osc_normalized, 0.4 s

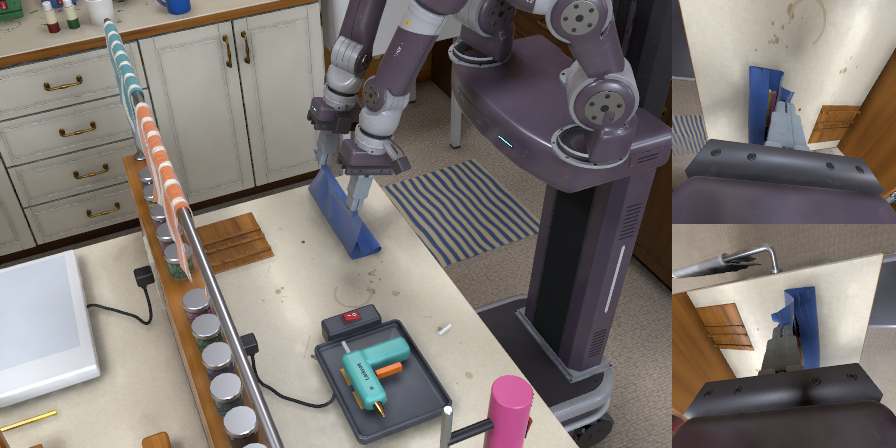R 432 -150 914, 31 0 -95, -95 -2 -31, 2. L 431 12 914, 30 1 -95, 95 1 30, 1. Base. Camera 823 1033 1780, -25 -72 -64, -93 36 -4

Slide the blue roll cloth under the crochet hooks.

[-0.177, 0.003, -0.047, -0.012, -0.126, 0.001, 0.97, -0.178, 0.001, -0.057, -0.006, -0.114, -0.005, 0.98, 0.000, 0.000, 0.000]
